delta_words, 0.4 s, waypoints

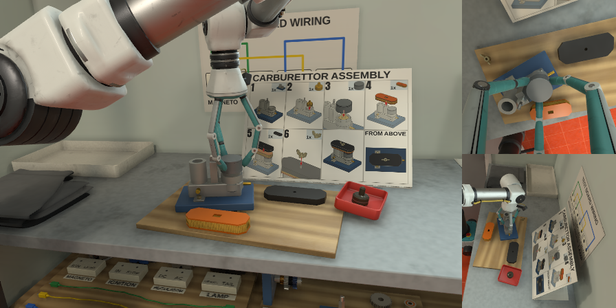R -16 264 770, 0 100 0, 46 0 -89, 43, tips 0 -27 198, 24 15 199, -25 15 199. Base. Camera 370, -2 31 95, 100 6 0

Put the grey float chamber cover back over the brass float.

R left 1 down 3 away 1 tipaway 0 close 14t500523493i469480487m532481487 B500500500
